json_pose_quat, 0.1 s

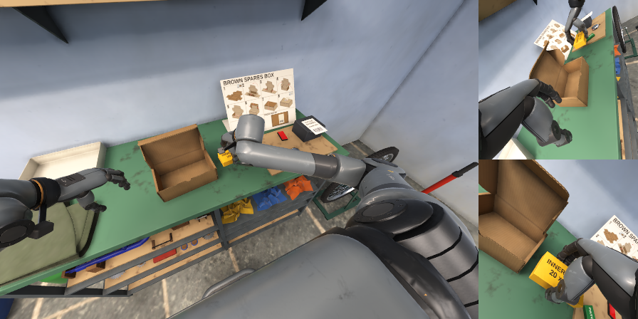R 523 -170 138, 0 0 -100, 100 8 0, 49, tips 17 12 124, 26 78 125, 6 78 125, -15 79 121. L 471 219 185, 11 0 -99, -67 74 -8, 59, tips 16 -9 124, 27 -84 125, 6 -85 124, -16 -84 121. Base. Head -24 50. Camera 121 -31 608, 60 -26 -76, -40 -92 0
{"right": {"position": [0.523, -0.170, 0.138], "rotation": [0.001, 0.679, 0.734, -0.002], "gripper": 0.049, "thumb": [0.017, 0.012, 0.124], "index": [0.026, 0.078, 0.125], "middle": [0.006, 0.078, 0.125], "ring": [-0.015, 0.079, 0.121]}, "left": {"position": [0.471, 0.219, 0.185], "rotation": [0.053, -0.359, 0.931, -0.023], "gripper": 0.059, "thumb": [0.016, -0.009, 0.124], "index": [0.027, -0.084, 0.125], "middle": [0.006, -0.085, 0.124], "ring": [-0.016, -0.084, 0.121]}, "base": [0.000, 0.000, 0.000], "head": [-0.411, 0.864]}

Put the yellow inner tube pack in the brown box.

{"right": {"position": [0.509, -0.107, 0.139], "rotation": [-0.004, 0.673, 0.740, -0.004], "gripper": 0.034, "thumb": [0.018, 0.037, 0.120], "index": [0.025, 0.066, 0.122], "middle": [0.006, 0.069, 0.123], "ring": [-0.015, 0.075, 0.120]}, "left": {"position": [0.472, 0.219, 0.184], "thumb": [0.016, -0.008, 0.124]}}
